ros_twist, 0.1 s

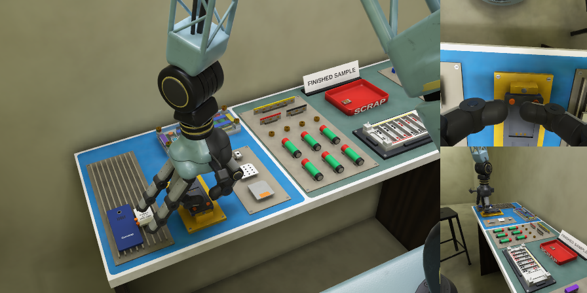R 569 104 46, 0 -1 -100, 0 100 -1, 12, tips 0 -19 158, 30 122 159, 0 17 160, -30 125 157. Base. Camera -24 287 670, 73 -28 -62, -40 -91 -7

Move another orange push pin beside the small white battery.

twist: {linear: {x: 0.008, y: -0.003, z: -0.024}, angular: {x: 0.00, y: 0.00, z: 0.00}}
gripper: {position: 0.012}
thumb: {thumb_x: 0.000, thumb_y: 0.000, thumb_z: 0.000}
index: {index_x: 0.000, index_y: 0.000, index_z: 0.000}
middle: {middle_x: 0.000, middle_y: 0.000, middle_z: 0.000}
ring: {ring_x: 0.000, ring_y: 0.000, ring_z: 0.000}
cmd_vel: {linear: {x: 0.000, y: 0.000}, angular: {z: 0.00}}
